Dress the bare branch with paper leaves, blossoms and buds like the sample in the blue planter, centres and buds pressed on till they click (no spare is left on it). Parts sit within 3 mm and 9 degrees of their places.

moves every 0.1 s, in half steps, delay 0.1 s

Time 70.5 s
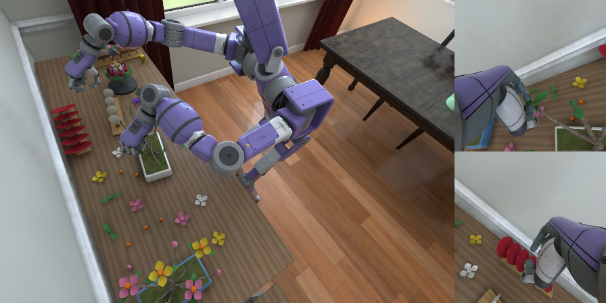C556 R390655413496600497424495435009t517530606i517565608m506543574r490540566e460631481 L440672362497600496564505577001t518466606i518443608m506457570r490459562e516643338

L498514500
hold
L500502500
hold
hold
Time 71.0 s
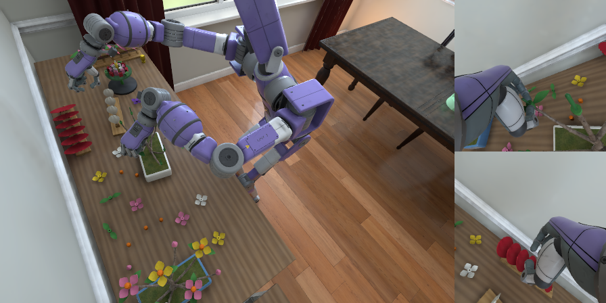C556 R390655413496600497424495435009t517530606i517565608m506543574r490540566e460631481 L440675362497600496564505577002t518466606i518442608m506457570r490459562e517645338

L500500500500510500500
L500500500500516500500
L500500498500512500500
Lt500499500m500500499
Li500501500m500500499
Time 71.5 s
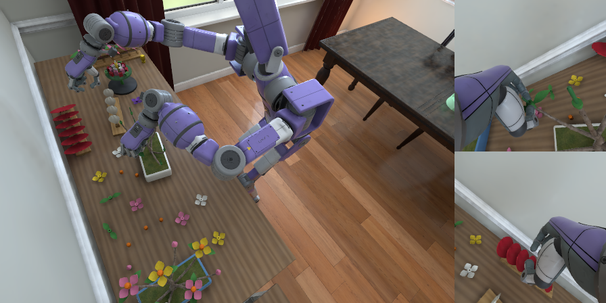C556 R390655413496600497424495435009t517530606i517565608m506543574r490540566e460631481 L440675361496600496570505572002t518466606i518442608m506457570r490459562e518645336

Lt500501500i500499500m500500501
Lt500501500m500500501
Lt500502500i500498499
Lt500503501i500497500
Lt500504500i499496500
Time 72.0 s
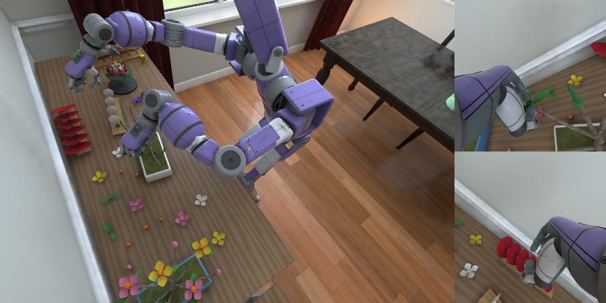C556 R390655413496600497424495435009t517530606i517565608m506543574r490540566e460631481 L440675361496600496570505571005t518468606i518440608m506457570r490459562e518645336

Lt500502500i499496500m500500501r500500502
Lm500500503r500501503
Lr500501503
Lm500500502
Lm500500501r500500501
hold
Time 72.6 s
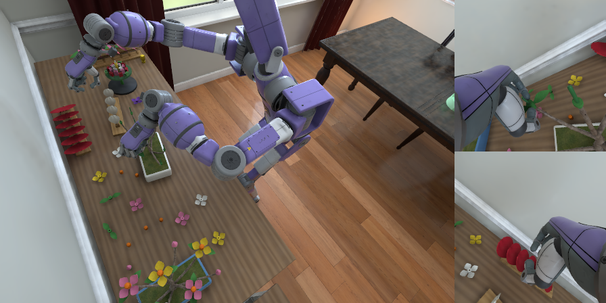C556 R390655413496600497424495435009t517530606i517565608m506543574r490540566e460631481 L440675362496600496570505571010t518471606i518436608m506457574r490460566e518645336

Lm500499501
hold
L500496500
L500478500
L500460500t499503500i500497500e496472501
L504458491504502503500t499508501i499492499
L509466477507506506500t499509500i499490500
L511484455509508506500t499508500
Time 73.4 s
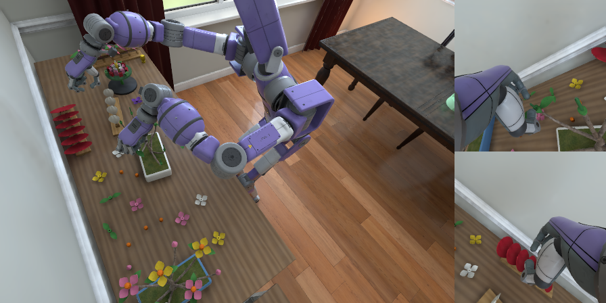C556 R390655413496600497424495435009t517530606i517565608m506543574r490540566e460631481 L440668361496600497570505571015t517474607i517432608m506456574r490460566e518641336

L513504437511510506500
L509532424511512506500
L504554419511514508500
L499568424511514508500e557534461
L495578436509512506500
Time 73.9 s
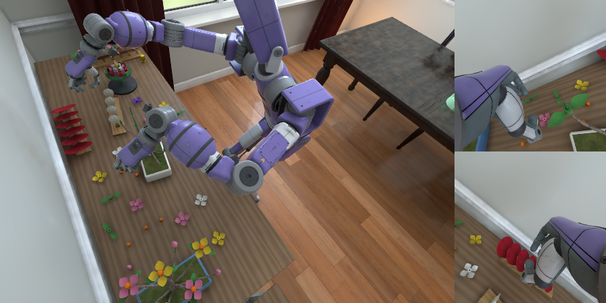C556 R390655413496600497424495435009t517530606i517565608m506543574r490540566e460631481 L442672344490599507577503564027t516482607i516425608m506456574r490460566e532647324

L492586447507512504500
L489592453507512504500
L490594461507510506500
L492598470505510505500
L492596480505510503500
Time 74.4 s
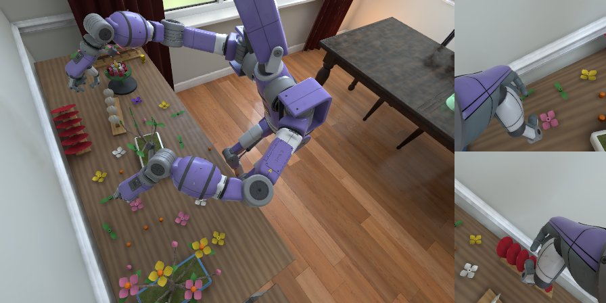C556 R390655413496600497424495435009t517530606i517565608m506543574r490540566e460632481 L440696330487598516584502555027t516482607i516425608m506456574r490460566e541658320

L493594486505510503500e504532511
L496576491504508503500
L499554496504506503500
L500526500
L500508500
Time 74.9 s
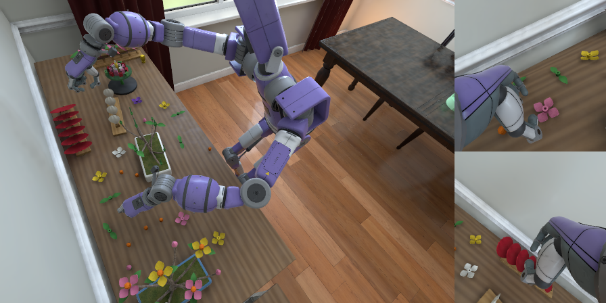C556 R390655413496600497424495435009t517530606i517565608m506543574r490540566e460631481 L439718327486597522588502548027t516482607i516425608m506456574r490460566e542666323

hold
hold
L488514518
L477530532
L480536527
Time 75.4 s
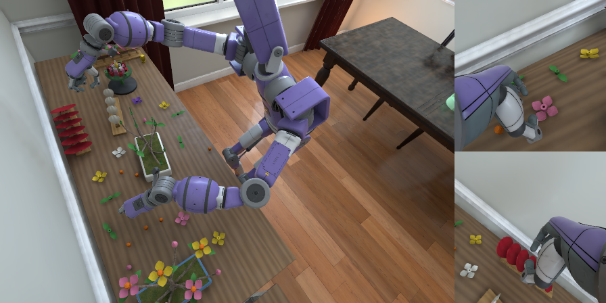C556 R390655413496600497424495435009t517530606i517565608m506543574r490540566e460631481 L438720328486596522588502548027t516482607i516425608m506456574r490460566e541667324

L489532512
L497528504
L500522500
hold
L500504500
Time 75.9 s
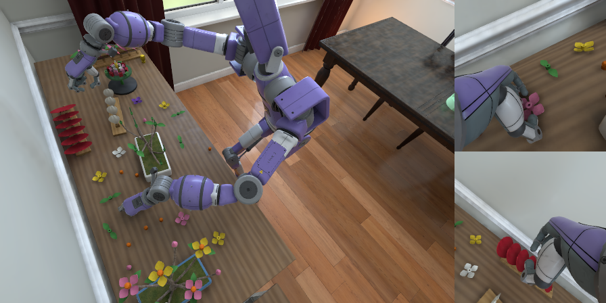C556 R390655413496600497424495435009t517530606i517565608m506543574r490540566e460631481 L435728332486597522588502548027t516482607i516425608m506456574r490460566e538671328

L500500500
Lt500495500i500505500
hold
Li501505500
Lt500502499i500501499
Lt500501499i500502499m500500498r500500499
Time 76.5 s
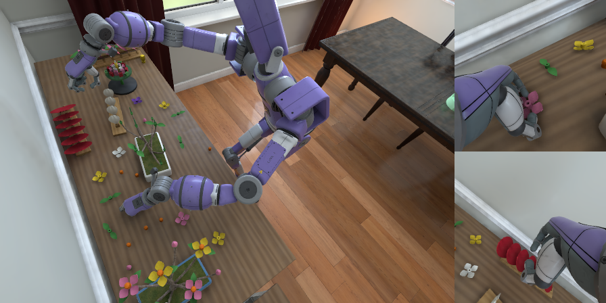C556 R390655413496600497424495435009t517530606i517565608m506543574r490540566e460631481 L435728332486597522588502548022t516479607i517429608m506456574r490460566e538671328

Lt500499499m500500497r500500497
Lm500500497
Lm500500497
Lt500498500i500502500r500499499
Lr500499499
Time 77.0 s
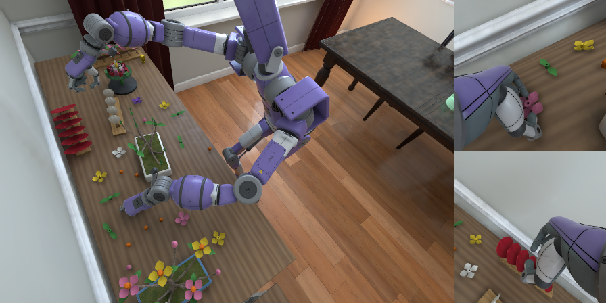C556 R390655413496600497424495435009t517530606i517565608m506543574r490540566e460631481 L435728332486597522588502548022t516479606i517429607m506456571r490460563e538671328

hold
L500486500500502500500
L500460500500504500500
L499430504498508500500i500503499
L503406507498514498500e501454476
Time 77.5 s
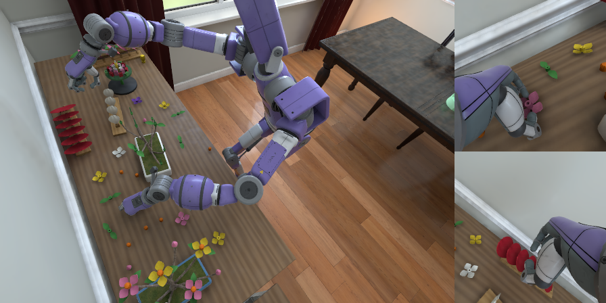C556 R390655413496600497424495435009t517530606i517565608m506543574r490540566e460631481 L435724332486597522589502546020t516478606i517430608m506456570r490459562e538670327

L504390511498518498500e499444473
L504390519498520498500
L507390528498518498500
L510390533496518499500
L510396539496518499500
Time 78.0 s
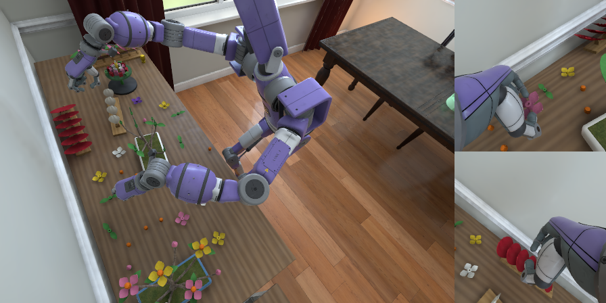C556 R390655413496600497424495435009t517530606i517565608m506543574r490540566e460632481 L436697337491597522595502532020t516478606i517430608m506456570r490459562e538657322

L511402547498518498500e488452498
L513404556498518498500
L514412562496516499500
L514420570496514499500
L516424581496516499500
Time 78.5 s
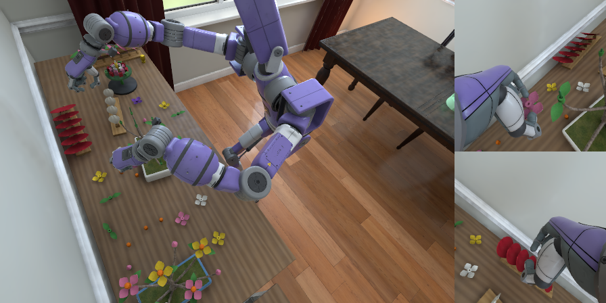C556 R390655413496600497424495435009t517530606i517565608m506543574r490540566e460631481 L440670350495598519599502516020t516478606i517430608m506456570r490459562e535646321

L517436587496516499500
L518448593496516499500
L516464601496516499500e471470525
L517482608496516499500
L515506605496516499500
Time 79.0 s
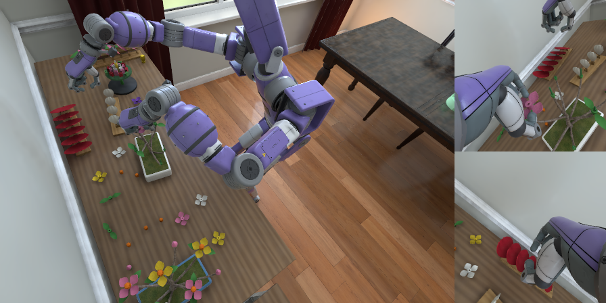C556 R390655413496600497424495435009t517530606i517565608m506543574r490540566e460631481 L444654374498599516600502502020t516478606i517430608m506456570r490459562e527637327

L512530602496516499500
L509556587496518499500
L505580566494516501500
L502582541496514501500
L501572523498512502500
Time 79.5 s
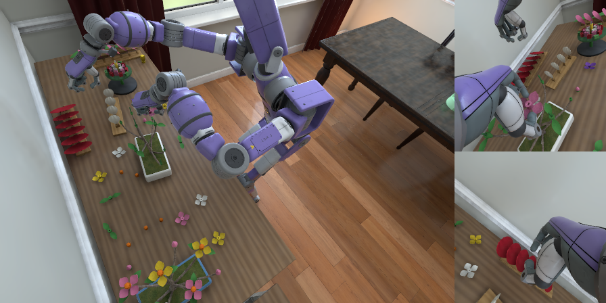C556 R390655413496600497424495435009t517530606i517565608m506543574r490540566e460631481 L447664399500599511599502486020t516478606i517430608m506456570r490459562e519641335

L500546508
L500518502500502500500
hold
L500500500
hold
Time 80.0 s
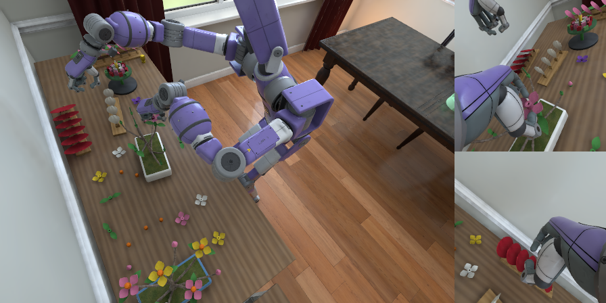C556 R390655413496600497424495435009t517530606i517565608m506543574r490540566e460631481 L448675402500600510598502481020t516478606i517430608m506456570r490459562e518647336

L500504500504500499500
L502508498511498498500e508506491
L502512498511498498500
L500514498506500499500
L500512500
L500508500
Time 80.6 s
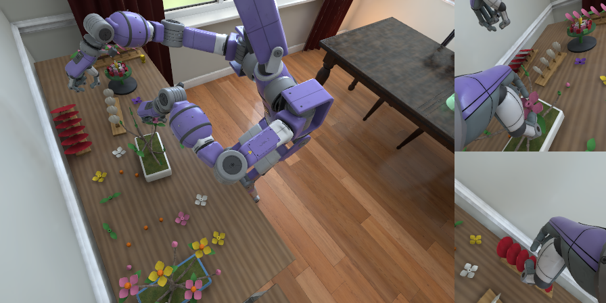C556 R390655413496600497424495435009t517530606i517565608m506543574r490540566e460632481 L448677402501599516598502481020t517478606i517430608m506456570r490459562e520649335

hold
hold
hold
L500502500
L500506500500502500500
L500512502
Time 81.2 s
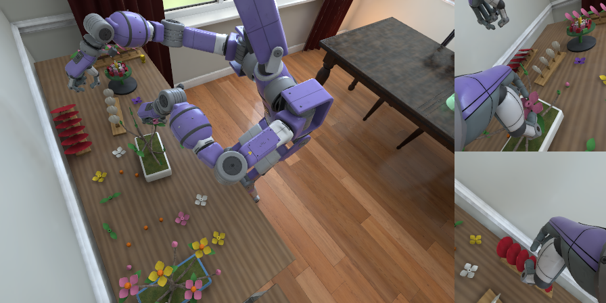C556 R390655413496600497424495435009t517530606i517565608m506543574r490540566e460632481 L448679402501599516598502481020t516478606i517430608m506456570r490459562e520650335

L500514500
L500514500
L500512500
Li500501500m500500501r500501501
Lt500502500i500497500m500500503r500501503
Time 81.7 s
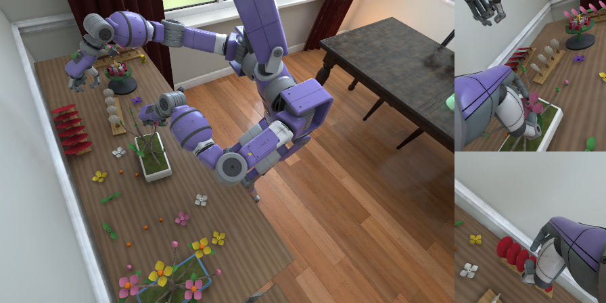C556 R390655413496600497424495435009t517530606i517565608m506543574r490540566e460632481 L448682402501599516598502480020t516478606i517430608m506456570r490459562e521652335

Lt500504500i500495499m500500504r500501504
Li499494499
Lm500500502
Li500499500
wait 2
L500480502t500495500i500505501
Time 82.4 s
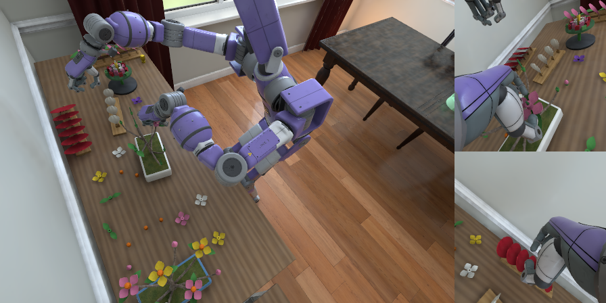C556 R390655413496600497424495435009t517530606i517565608m506543574r490540566e460632481 L448682402501599516598502480027t516482606i516424607m506456574r490460566e521652335

L501462506498502500500t501489500i501510501
L507466524496506501500t500498500i500501500
L513484546493510503500t500500499i500500499m500500498r500500498
L520508573493514505500t500502500i501505500m499500500r501500500
L522530590493516505500t500498500i500505500m500500501r500500501e471506543
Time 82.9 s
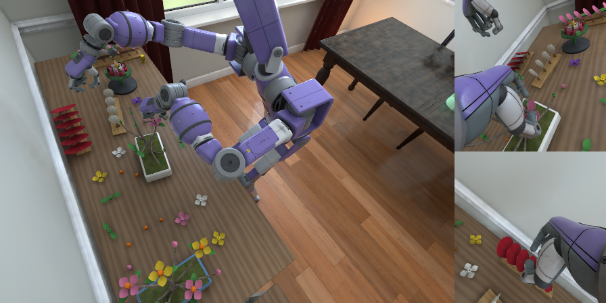C556 R390655413496600497424495435009t517530606i517565608m506543574r490540566e460632481 L449676407501599513597502476019t517477606i517429607m506456574r490460566e518648337

L523546597495518503500t500496500i500505500m500500501r500500501
L521554598495520503500i500502500
L520564592495518503500t500497500
L519570589495518503500t501497500
L515576585497520504500t501500500i500502499
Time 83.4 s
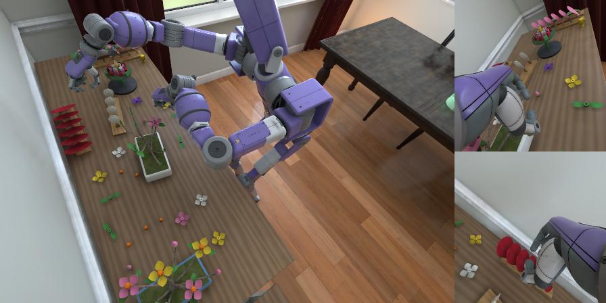C556 R390655413496600497424495435009t517530606i517565608m506543574r490540566e460631481 L455688432499600507592504460012t517473606i517435608m506456574r490460566e510654351

L513580576497520504500t500500499i500503499m500500498r500500498e491536553
L513588566497520505500t500501500i500501500m500501500r499500500e496536548
L510588553497520505500t500498500i500501500m500500499r500500499
L507578534497516504500i500499501m500500501r500500501
L505560517497512504500i500499500
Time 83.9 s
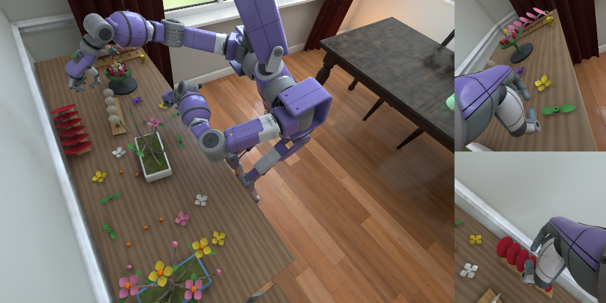C556 R390655413496600497424495435009t517530606i517565608m506543574r490540566e460631481 L459711452497600504582505444010t517472606i518437607m506457573r490460565e508664366

L501530506
L500510502
hold
hold
L506514511e506518509
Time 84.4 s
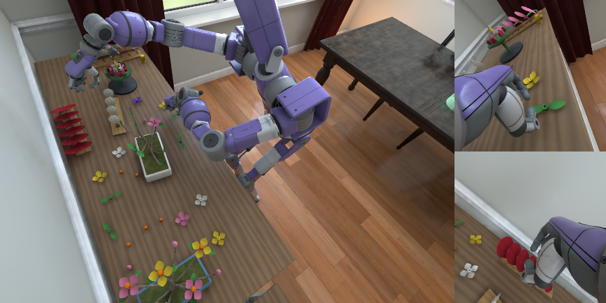C556 R390655413496600497424495435009t517530606i517565608m506543574r490540566e460631481 L459719454496600503579505439009t517470606i518436608m506457574r490460566e509668368

L510530520e512538521
L509536518500502500500e514538519
L505534507e510524510
L502528502
L500522500
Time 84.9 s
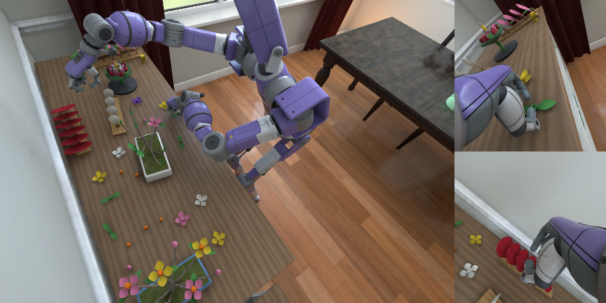C556 R390655413496600497424495435009t517530606i517565608m506543574r490540566e460631481 L461726458496600503579505439009t517470606i518436608m506457574r490460566e512675372

L500512500
hold
hold
Lt500496500i500505500
hold
Li500505500
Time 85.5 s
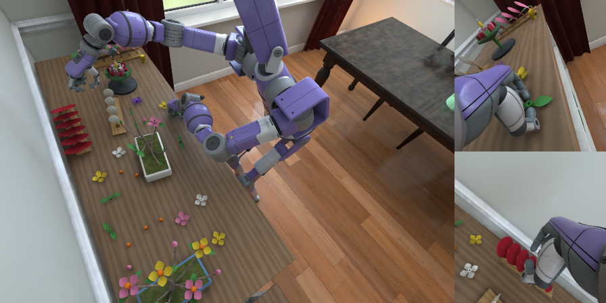C556 R390655413496600497424495435009t517530606i517565608m506543574r490540566e460631481 L461729458496600503579505439008t517469606i518437608m506457574r490460566e512676372

Lt500498501i500504500
hold
Lt500501500i500501499
Lm500500498r500500498
Lt500499499i500503499m500500497r500500497
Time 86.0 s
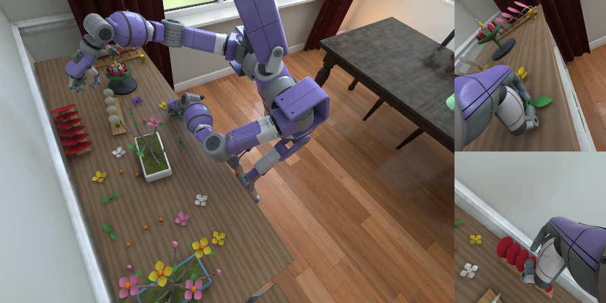C556 R390655413496600497424495435009t517530606i517565608m506543574r490540566e460632481 L461729458496600503579505439002t517466606i518442608m506457574r490460566e512676372

Lm500500497
Li500502500m500500497r500499498
Lr500499498
L500486500
L500462500
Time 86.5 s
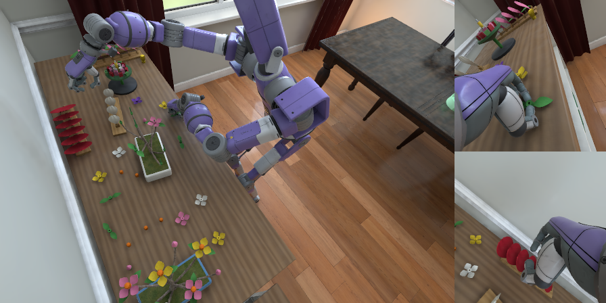C556 R390655413496600497424495435009t517530606i517565608m506543574r490540566e460632481 L461729457496600503579505439002t517466606i518443608m507456570r490459562e512676372

L500434492m500500501
L500414480t501500500r500500501e483456472
L500402467e483444462
L499406455e487438452
L499412445m500500501e495440446
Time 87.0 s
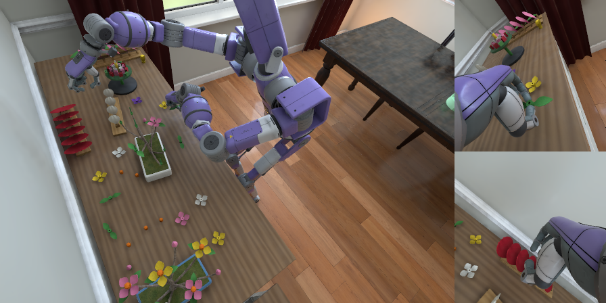C556 R390655413496600497424495435009t517530606i517565608m506543574r490540566e460631481 L461711453495600503579506439002t518466606i518442608m507457570r490459562e509667366

L499418436t499500500e504448442
L499422426e513454437
L498432422e519460437
L496436418500502498500
L498442410
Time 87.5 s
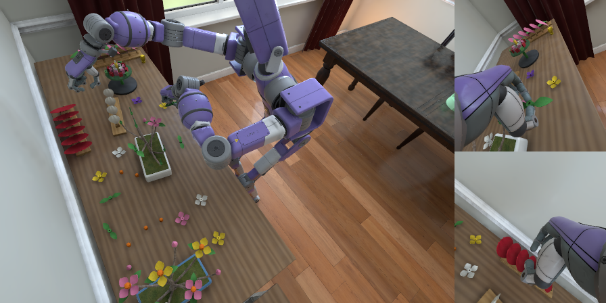C556 R390655413496600497424495435009t517530606i517565608m506543574r490540566e460631481 L461689435495600503579506439002t517466606i518443608m507457571r490459562e511654350

L497450405
L495460403
L496468401
L494478399
L493490394e552492447
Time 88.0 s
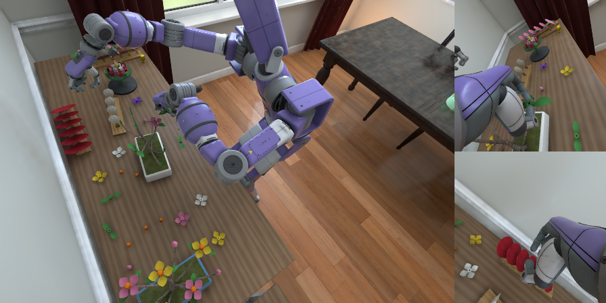C556 R390655413496600497424495435009t517530606i517565608m506543574r490540566e460631481 L460676410496600504578505438002t517466606i518443608m507457571r490459562e522648333

L492508396r500501501e552500453
L494526409500502500500t500499499e548510463
L494546427e540524475
L496558448
L497556473
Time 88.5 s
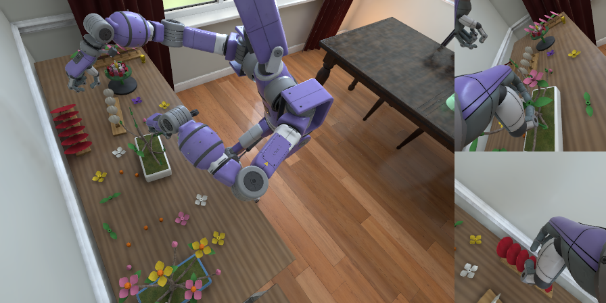C556 R390655413496600497424495435009t517530606i517565608m506543574r490540566e460631481 L458680384496600504578506437002t517466606i518443608m507457571r490460563e535650322

L498540489
L500520498
L500504500
hold
hold
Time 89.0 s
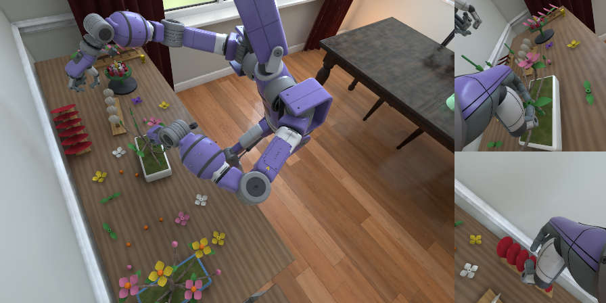C556 R390655413496600497424495435009t517530606i517565608m506543574r490540566e460631481 L458689380496600504578505437002t517466606i518443608m507457571r490460563e538654321

L500502500500490500500
L500504500500482500500
L500506500500486502500
L500508500
L500512498
